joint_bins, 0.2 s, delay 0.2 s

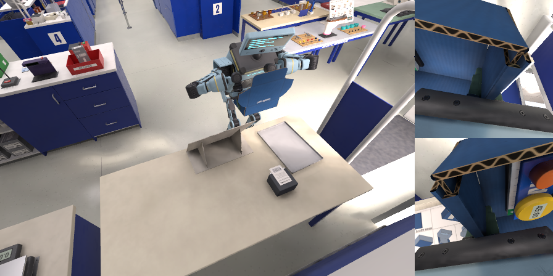R joints 128 68 -69 138 -96 97 -110, 437 -279 159, 44 -1 -90, 3 100 0, 9. L joints 142 11 -86 114 -96 95 -79, 441 -23 159, 44 -1 -90, 4 100 0, 9. Torso joints 300. Base. Camera 1331 -845 1065, -61 21 -76, 37 93 -5

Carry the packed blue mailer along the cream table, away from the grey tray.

128 129 128 128 128 127 127 0 128 127 128 127 128 128 128 15 128 129 119 128
